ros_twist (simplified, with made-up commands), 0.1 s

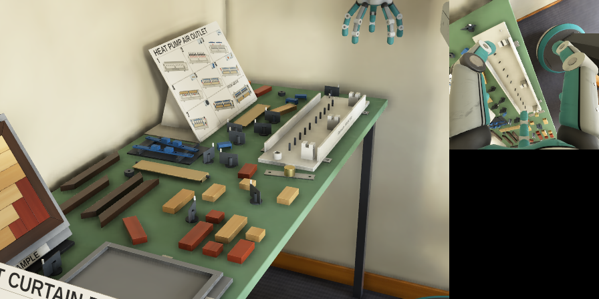R 313 -386 270, 0 0 -100, 1 100 0, 149, tips 0 -83 147, 78 -26 147, 49 67 147, -48 67 147, -78 -26 147. Base. Camera 389 1464 688, 18 -90 -40, -98 -19 -3

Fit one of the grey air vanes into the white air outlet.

twist: {linear: {x: 0.176, y: -0.168, z: -0.024}, angular: {x: 0.01, y: 0.01, z: -0.19}}
gripper: {position: 0.132}
thumb: {thumb_x: 0.000, thumb_y: 0.013, thumb_z: 0.000}
index: {index_x: -0.040, index_y: 0.010, index_z: 0.000}
middle: {middle_x: -0.020, middle_y: -0.028, middle_z: 0.000}
ring: {ring_x: 0.020, ring_y: -0.028, ring_z: 0.000}
little: {little_x: 0.040, little_y: 0.010, little_z: 0.000}
cmd_vel: {linear: {x: 0.000, y: 0.000}, angular: {z: 0.00}}
